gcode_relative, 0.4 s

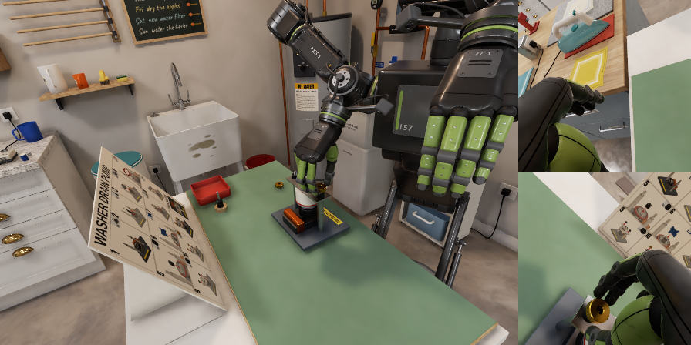R 458 -125 160, 0 2 -100, 97 -25 0, 31, tips 14 24 124, 24 70 126, 6 70 125, -10 40 66, -21 39 60. L 526 94 305, 0 0 -100, -100 0 0, 96, tips 15 12 123, 21 -106 124, 4 -106 125, -13 -107 122, -28 -104 102. Base. Camera 911 131 496, -62 -61 -49, -64 76 -12

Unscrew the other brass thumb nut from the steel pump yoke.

T1 G91 G1 X0.7 Y-0.1 Z-0.6 A-0.5 B0.6 C-51.7 S30.4
T2 G91 G1 X0.0 Y1.2 Z-0.1
